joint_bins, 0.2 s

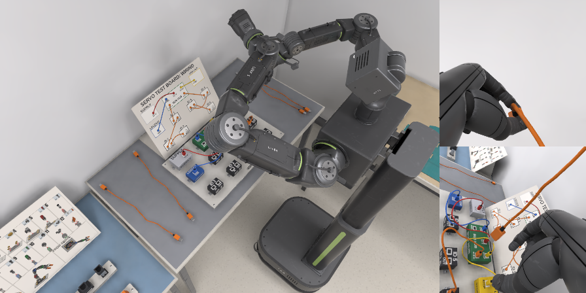R joints 97 54 -93 118 87 -46 13, 488 -89 1109, 5 12 -99, 59 80 13, 22, tips 13 15 105, 13 63 106, 5 37 62, -8 33 55, -18 33 50. L joints 127 35 -96 114 29 -58 105, 554 -2 1422, 74 -43 -52, -58 -1 -82, 2, tips 13 -29 105, 13 -49 106, 6 -38 53, -9 -36 47, -18 -35 43. Torso joints 789. Base. Camera -21 725 2067, 37 -40 -84, -75 -66 -2

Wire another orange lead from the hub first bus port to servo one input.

125 128 129 120 126 128 151 70 128 128 128 128 128 128 128 128 128 128 128 128 128 128 128 128 128 128 128 128 128 128 2 128 128 128 128 128 128 128 128 128 128 128 128 128 128 128 128 128 128 128
